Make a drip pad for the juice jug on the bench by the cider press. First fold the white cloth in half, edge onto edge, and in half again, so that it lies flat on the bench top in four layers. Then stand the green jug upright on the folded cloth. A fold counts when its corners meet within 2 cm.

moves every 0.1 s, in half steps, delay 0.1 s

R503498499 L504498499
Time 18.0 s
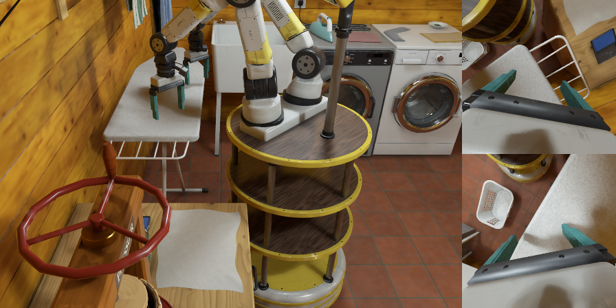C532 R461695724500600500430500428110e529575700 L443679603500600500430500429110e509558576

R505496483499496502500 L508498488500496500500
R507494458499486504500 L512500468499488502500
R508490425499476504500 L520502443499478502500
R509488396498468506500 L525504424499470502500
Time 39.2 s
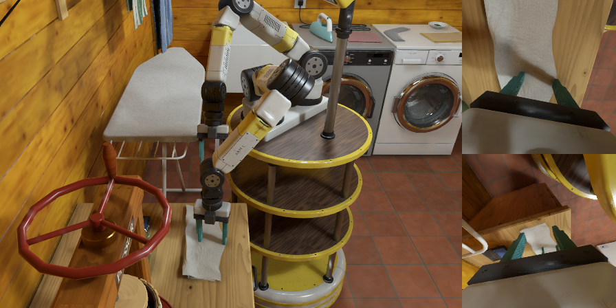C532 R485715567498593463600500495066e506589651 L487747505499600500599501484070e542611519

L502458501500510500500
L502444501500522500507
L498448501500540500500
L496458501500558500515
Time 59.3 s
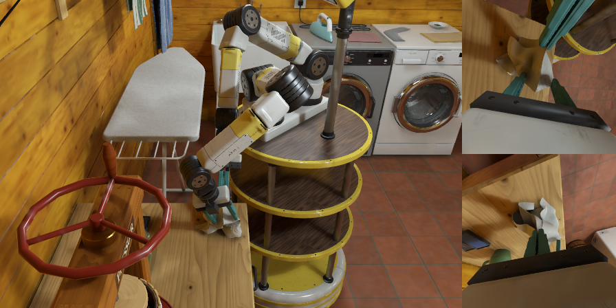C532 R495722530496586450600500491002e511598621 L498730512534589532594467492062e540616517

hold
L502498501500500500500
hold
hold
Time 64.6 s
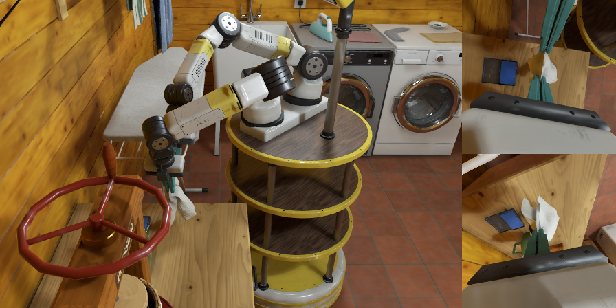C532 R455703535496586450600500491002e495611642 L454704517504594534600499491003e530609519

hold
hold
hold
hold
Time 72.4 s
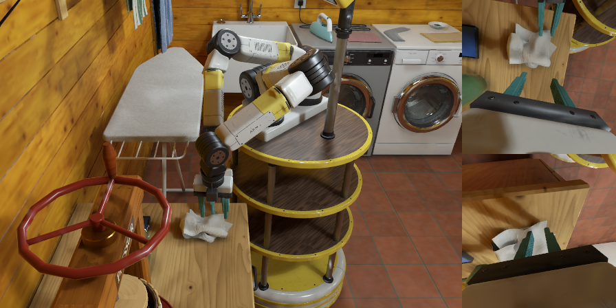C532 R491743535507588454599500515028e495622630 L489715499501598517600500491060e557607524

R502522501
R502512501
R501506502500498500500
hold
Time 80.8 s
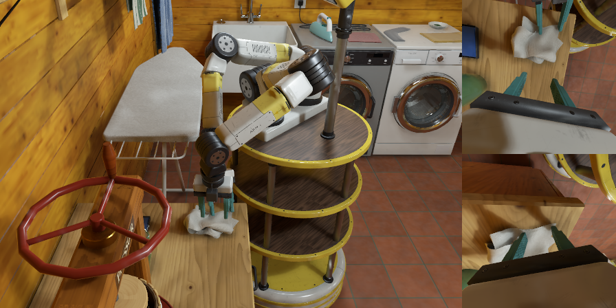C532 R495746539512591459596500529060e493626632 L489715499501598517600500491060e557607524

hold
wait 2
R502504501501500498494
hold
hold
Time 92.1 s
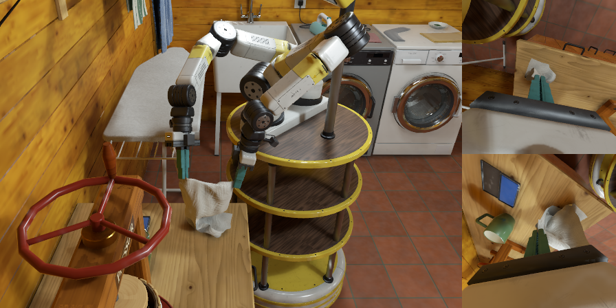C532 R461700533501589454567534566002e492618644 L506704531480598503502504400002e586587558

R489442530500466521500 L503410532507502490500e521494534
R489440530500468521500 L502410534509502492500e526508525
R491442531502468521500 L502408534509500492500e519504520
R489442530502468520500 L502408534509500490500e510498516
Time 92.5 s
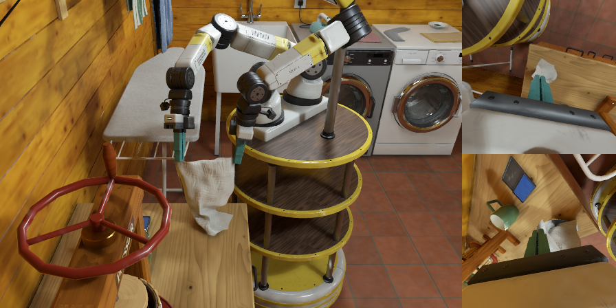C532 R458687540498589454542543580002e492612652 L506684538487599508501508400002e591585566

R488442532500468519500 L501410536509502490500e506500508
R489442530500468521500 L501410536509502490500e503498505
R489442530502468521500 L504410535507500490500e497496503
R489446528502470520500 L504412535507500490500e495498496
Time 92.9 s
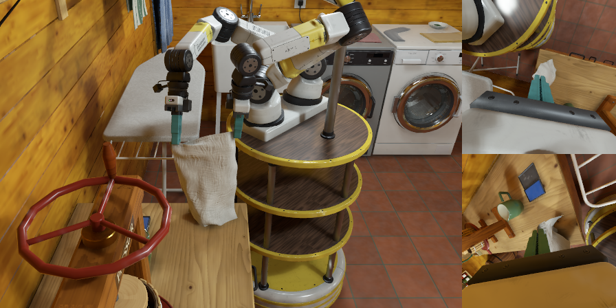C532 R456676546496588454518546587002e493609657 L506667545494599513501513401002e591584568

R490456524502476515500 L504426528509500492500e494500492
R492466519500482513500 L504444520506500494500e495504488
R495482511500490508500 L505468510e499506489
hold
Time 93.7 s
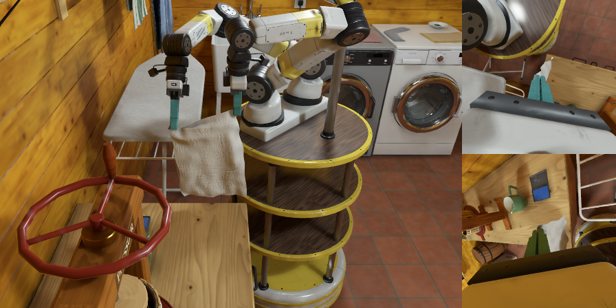C532 R454667550496588453497547588002e494607662 L506652551500599517502517401002e590584567

hold
hold
hold
hold
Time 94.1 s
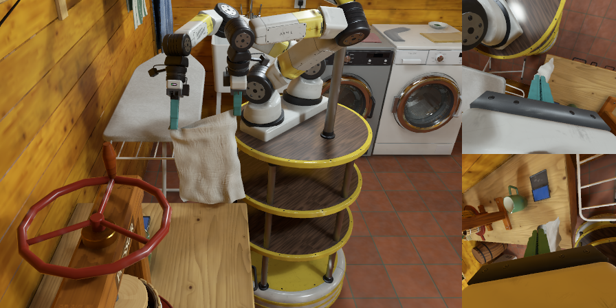C532 R454667550496588453497547588002e494607662 L506652551500599517502517401002e590584567

hold
hold
hold
hold
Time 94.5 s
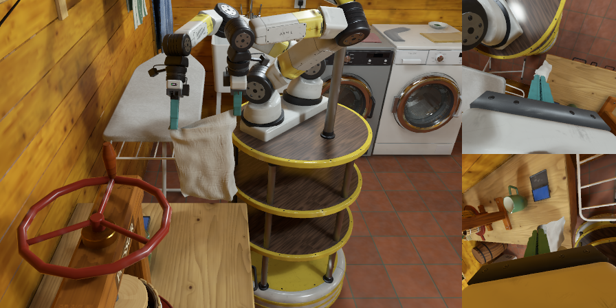C532 R454667550496588453497547588002e494607662 L506652551500599517502517401002e590584567

hold
hold
hold
hold
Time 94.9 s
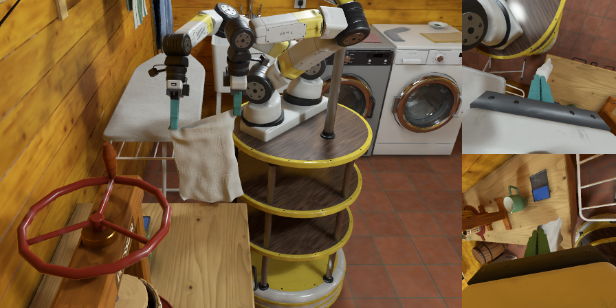C532 R454667550496588453497547588002e494607662 L506652551500599517502517401002e590584567

hold
hold
hold
hold
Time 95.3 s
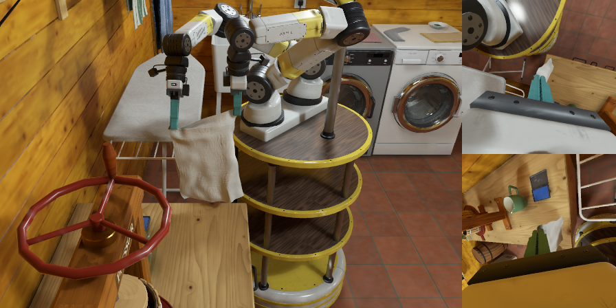C532 R454667550496588453497547588002e494607662 L506652551500599517502517401002e590584567

hold
hold
hold
hold
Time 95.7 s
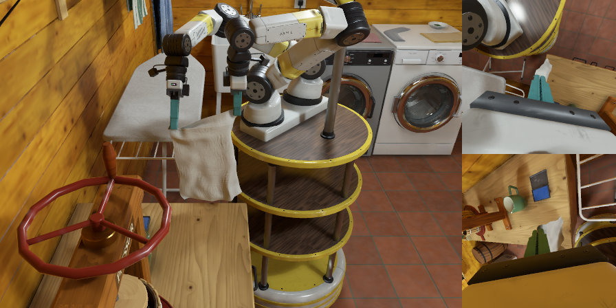C532 R454667550496588453497547588002e494607662 L506652551500599517502517401002e590584567

hold
hold
hold
hold
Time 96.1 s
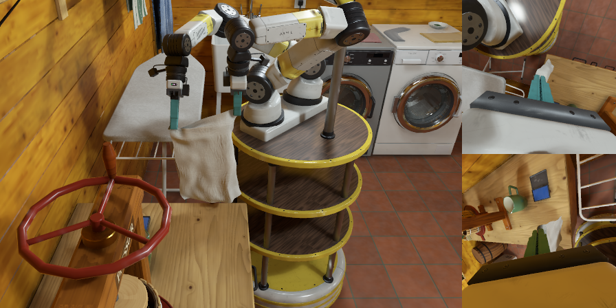C532 R454667550496588453497547588002e494607662 L506652551500599517502517401002e590584567

hold
hold
hold
hold
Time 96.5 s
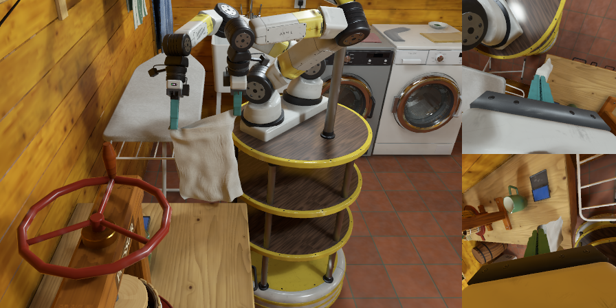C532 R454667550496588453497547588002e494607662 L506652551500599517502517401002e590584567

hold
hold
R496528493 L505522489
R496552484e490526486 L506548481
R498562472499502504500e486534483 L506558473
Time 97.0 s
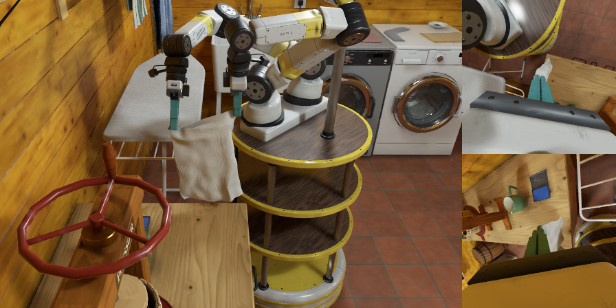C532 R454669550496588453497547588002e494607662 L506654551500599517502517401002e590585566

R499562464494502505500 L507558464498500501500
R500564454491502503500 L508560454494500500500
R499566448489502503500 L508562446491500501500
R499566443489502503500 L507562442491500501500e495522467
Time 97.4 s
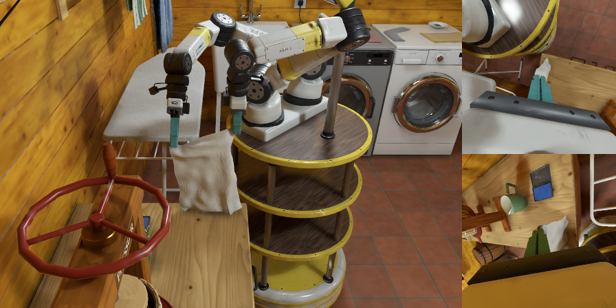C532 R454683541495586449496551586002e490618656 L506669542500599515502515401002e588588559

R499564443488504505500 L506560439492500500500e494524465
R499564443486504504500 L506560439492500500500e490522465
R498562445488502505500 L507560442492498500500e491522468
R499562449489502503500 L506558445491498501500e493524469
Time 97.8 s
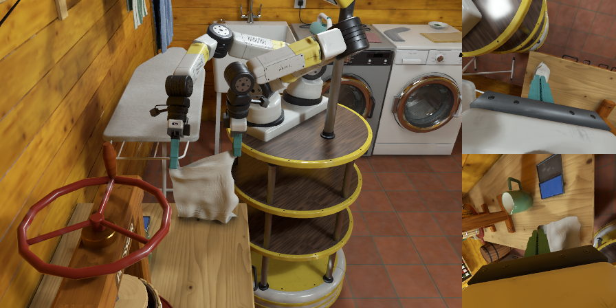C532 R455695530494581442496558582002e488625651 L506681531500599511501511401002e587592553

R499560449491502503500 L508556448492500500500e493526469
R498558451491502503500 L508554448492500500500
R498558451491504503500 L508554446492500500500
R498560451491502503500 L508556448494500500500
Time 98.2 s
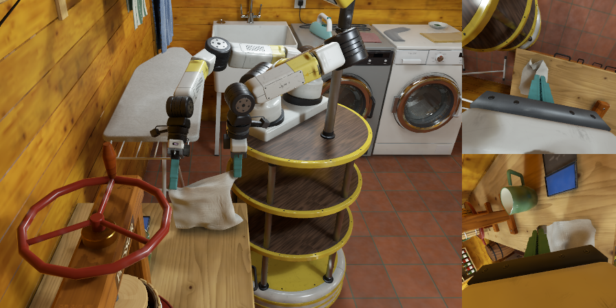C532 R455707519494577437495563577002e488635643 L506693520500600506502506400002e585597546

R498558451491502503500 L508556448494500500500
R499554456491504503500 L506550452494500500500
R499546464493504504500 L506542460494500500500
R496528478495502503500 L507526477e498522485
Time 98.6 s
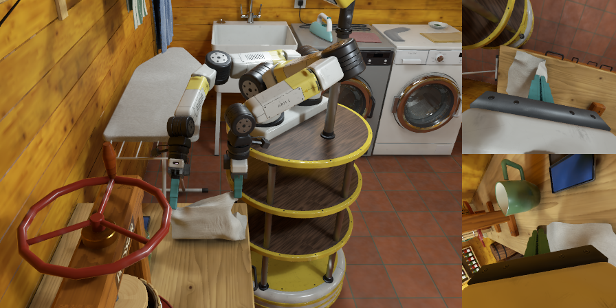C532 R455720507493572431495569572002e489648634 L507706508500600502501502400002e582605538

hold
L507500498
hold
R498504501
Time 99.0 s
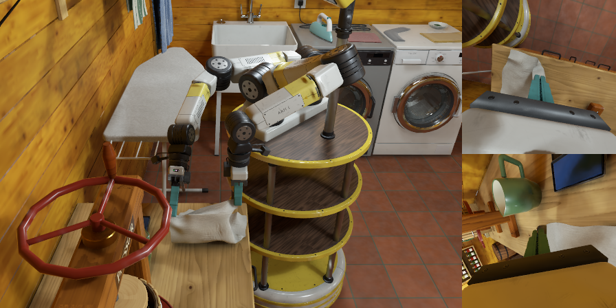C532 R455722506492571430494570571002e490650633 L507708506500600501501501400002e582606538

hold
hold
hold
R498478514504502501500 L505476512
R496452528506502500500 L504452526502500499500
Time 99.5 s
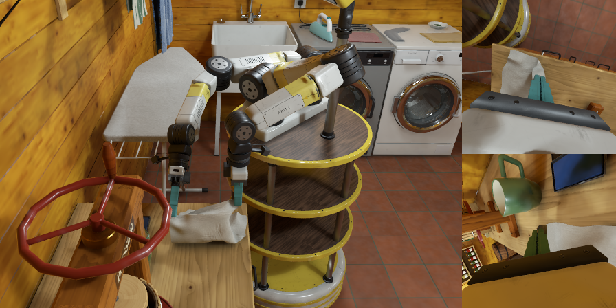C532 R455722506492571430494570571002e490650633 L507708506500600501501501400002e582606538

R494430540508502500500e494444527 L505432539504500499500
R497420545511502499500e497440530 L503422545506498500500
R496414547513502500500e500436527 L504418547508498500500
R495416549513502500500 L504418547508500500500
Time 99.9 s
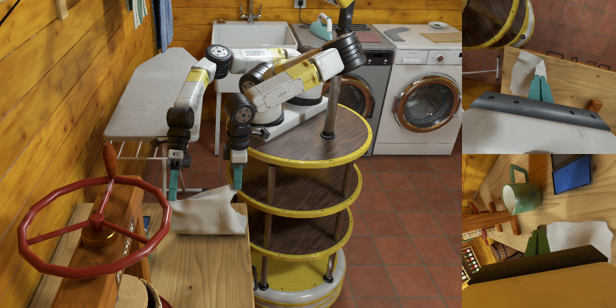C532 R454705514493575435495565576002e488634641 L506693515500600503502503400002e584596547

R496416547513502500500 L504418547508500500500e510474535
R498416547513502500500 L502418547508500500500e509478532
R499418546511502499500 L503420545508500500500e508478530
R497420545511502499500 L505422544508500500500
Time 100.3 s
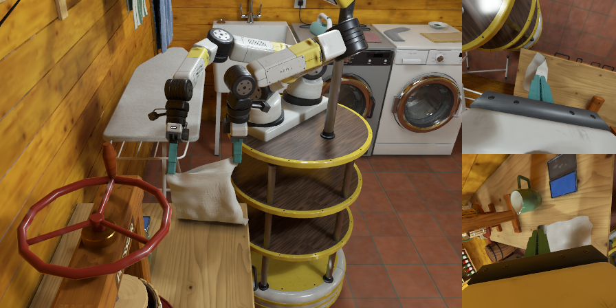C532 R454687524493581441495559581002e490621647 L506675525500600509502509400002e586590555

R499422546511500499500 L504424543510500501500
R499424544511500499500 L504426543511500499500
R499432550511502499500 L504434549509500499500
R499442556509502499500 L504446556508500500500
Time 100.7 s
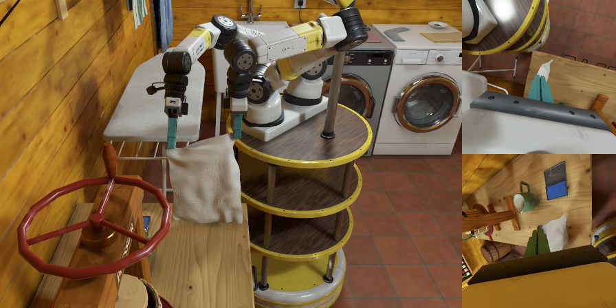C532 R454672533494584447496553585002e492613650 L506661534500599514501514401002e586586560

R500460561507502498500 L505464560510500501500e510498516
R500480561506502500500 L503482559510500501500e510502509
R500494561 L503494559510500501500e510502509
R500500563504500499500 L503500559508498500500e509502511
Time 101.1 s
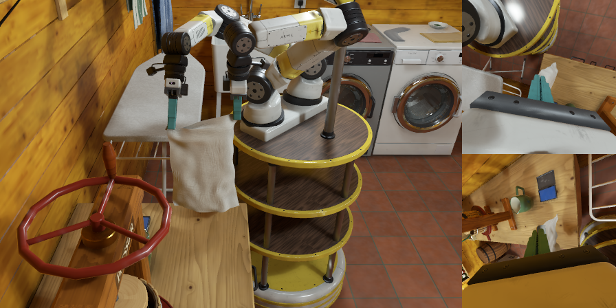C532 R453663547494587452496548587002e495605661 L506652548500598521501521402002e589584565

R500504561 L504502556508498500500
R501504552e501502544 L504502549508500500500
R501504532502502501500e501504525 L503500530
hold
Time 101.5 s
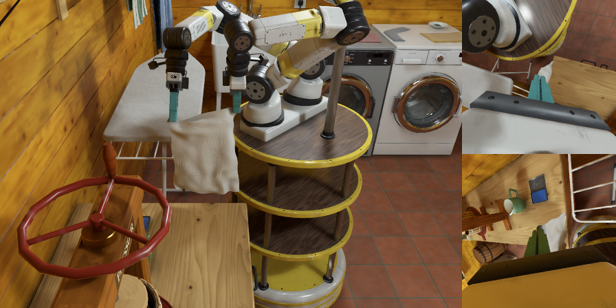C532 R453663559495588453496547588002e495605670 L506653560500597525501525403002e590584567

hold
L505500497
hold
R502498501
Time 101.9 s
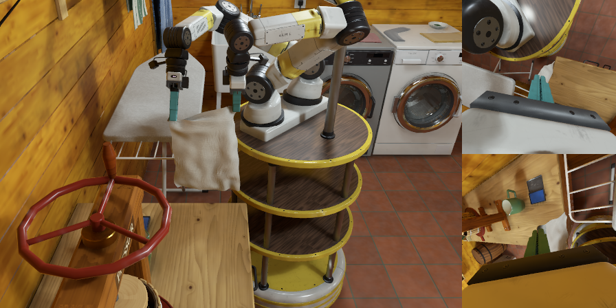C532 R453664559495588453497547588002e495605670 L506653560500597526501526403002e590584567

hold
hold
hold
hold
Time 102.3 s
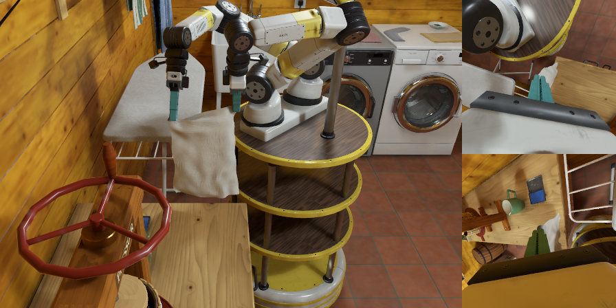C532 R453663559495588453497547588002e495605670 L506653560500597526501526403002e590584567

hold
hold
hold
hold
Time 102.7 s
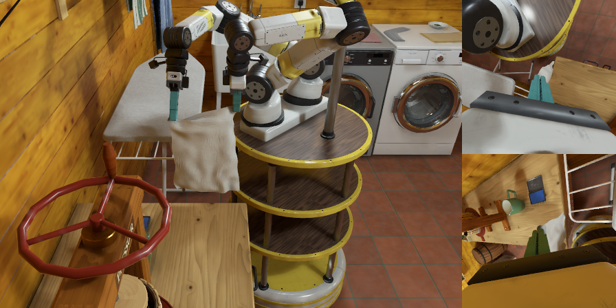C532 R453663559495588453497547588002e495605670 L506653560500597526502526403002e590584567

hold
hold
hold
hold
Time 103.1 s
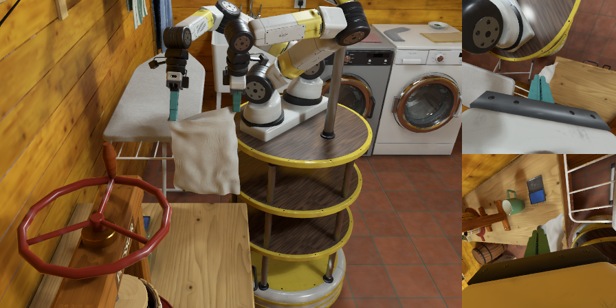C532 R453663559495588453497547588002e495605670 L506653560500597526502526403002e590584567

hold
hold
hold
hold
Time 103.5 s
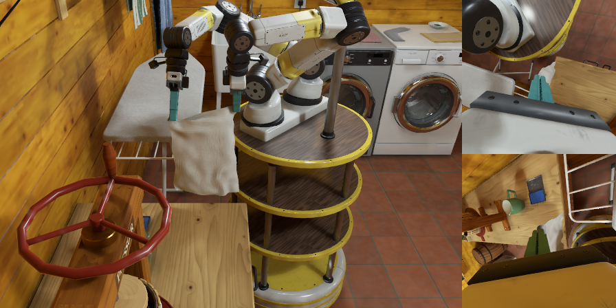C532 R453663559495588453497547588002e495605670 L506653560500597526502526403002e590584567

hold
hold
hold
hold
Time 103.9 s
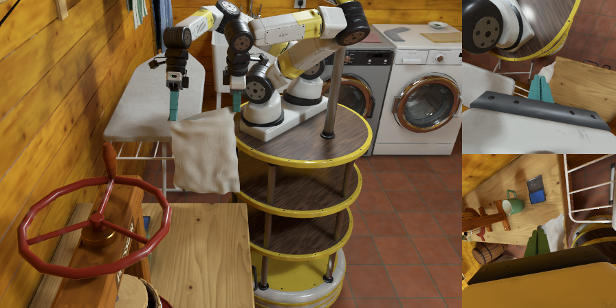C532 R453663559495588453497547588002e495605670 L506653560500597526502526403002e590584567

hold
hold
hold
hold
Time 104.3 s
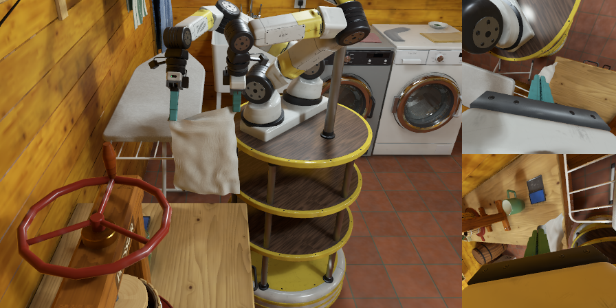C532 R453663559495588453497547588002e495605670 L506653560500597526502526403002e590584567

hold
hold
hold
hold
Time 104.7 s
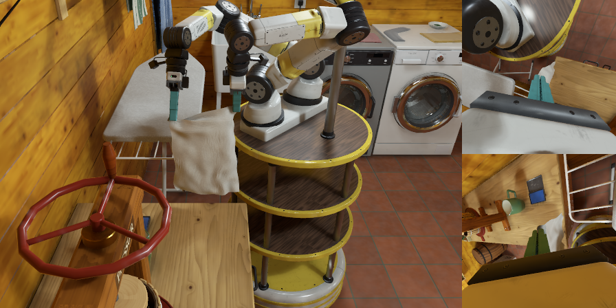C532 R453663559495588453497547588002e495605670 L506653560500597526502526403002e590584567

hold
hold
hold
hold
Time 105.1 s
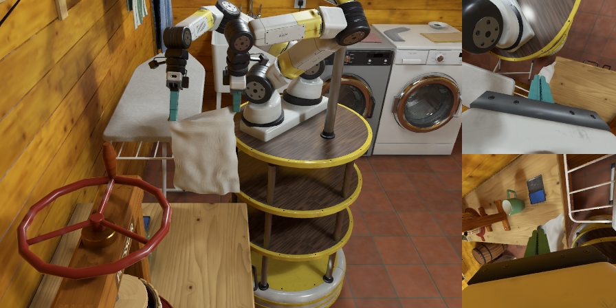C532 R453663559495588453497547588002e495605670 L506653560500597526502526403002e590584567

hold
hold
R501518496 L503516497
R501534490 L503534490
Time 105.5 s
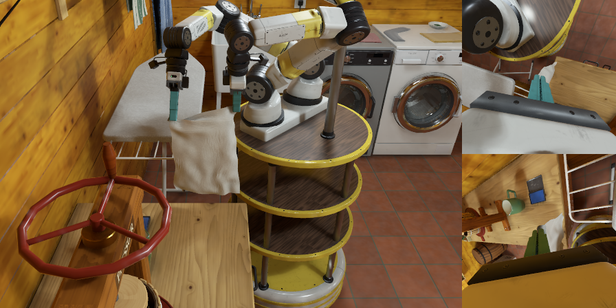C532 R453664559494588453497547588002e495605670 L506653560500597526502526403002e590584567

R502538473 L504536474498500501500
R503532457498500501500 L505530456494500500500
R504526440495500503500 L504526439492500500500
R503524430493500502500 L505524428489500501500
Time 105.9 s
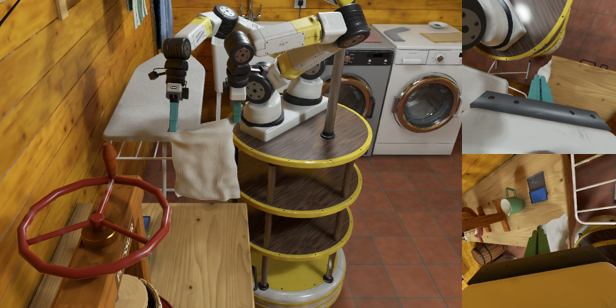C532 R453672552495588452497548588002e493609666 L506661553500597524502524403002e589585564

R505526424493502502500 L506526425489500501500
R504528426493502502500 L505528424487500500500e489512474
R503534430493500502500 L504532426487500500500
R502536432493500502500 L505534428487500500500
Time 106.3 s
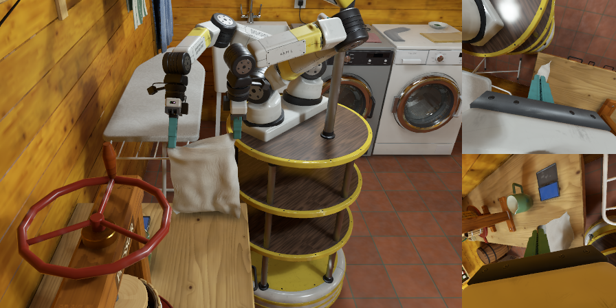C532 R454679534495585448497552585002e491616651 L506668535500599515502515401002e587588558

R502532438495500503500 L505532437487500500500
R503526451495502503500 L506526447490500499500
R500514473 L504516468494500500500
R500504492
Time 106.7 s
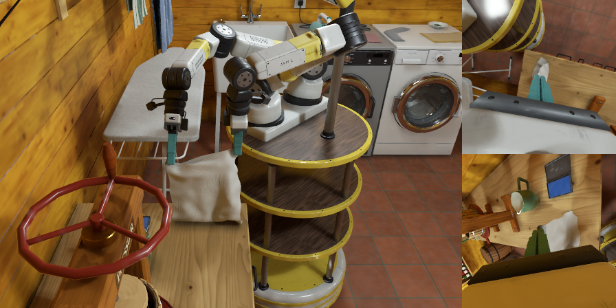C532 R454685523494583445497555583002e491621642 L506674524500600509502509400002e585589554

R500498500499500502500
hold
hold
hold
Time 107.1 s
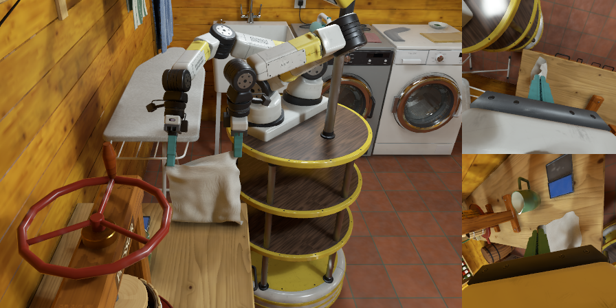C532 R454685523494583445497555583002e491621642 L506674524500600509502509400002e585589554

hold
hold
hold
hold
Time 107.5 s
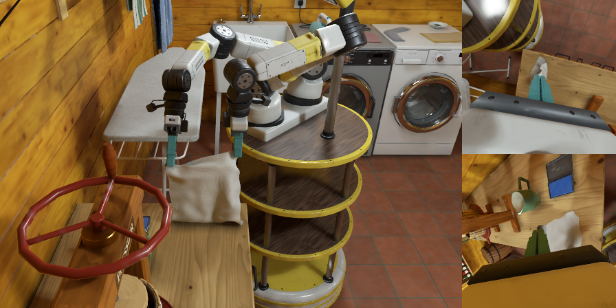C532 R454685523494583444497555583002e491621642 L506674523500600509502509400002e585589554

hold
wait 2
R503512484495500503500e495520496 L503512482
R502528465489500503500 L504528466498500501500
R503538457484500504500 L507536456
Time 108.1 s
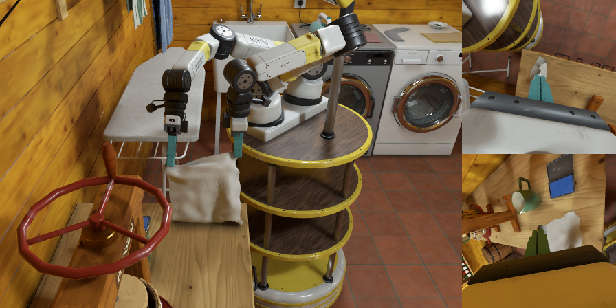C532 R454687520494581442496558582002e490625641 L507676521500600509502509400002e584591552

R503536457484500504500 L507534456496500499500
R502538459484500504500 L507536456496500499500e494524471
R502538459484502504500 L507536456496500501500e496528472
R504538461484502504500 L509538459496500501500e495526475
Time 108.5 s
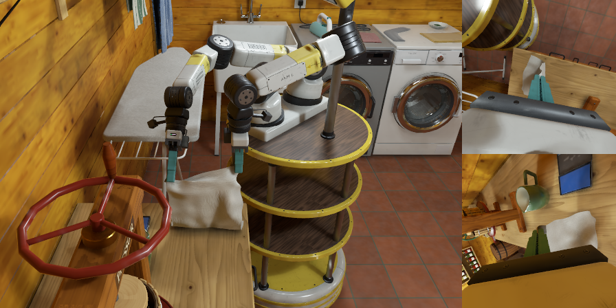C532 R454694512493575435495565576002e490631638 L507684513500600507502507400002e583594547

R503538463484500504500 L508538461496500501500e494524477
R502540465484500504500 L507538464496500501500e494524477
R499540468484502504500 L506540466494500500500e494524477
R499540470484502504500 L506540466
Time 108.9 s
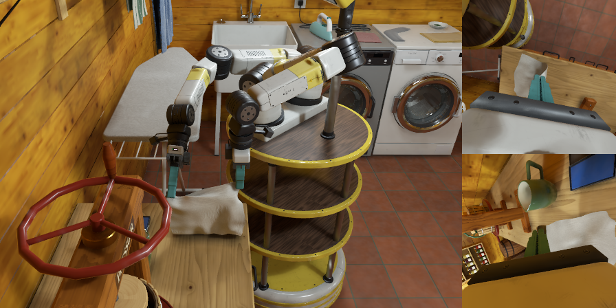C532 R455704502492566426494574567002e489643634 L508693503500600504502504400002e582601541

R501540471486502504500 L506540466496500501500
R501540471486502504500 L508540467494500500500
R500534473487502502500 L507534471
R498520485 L505520483
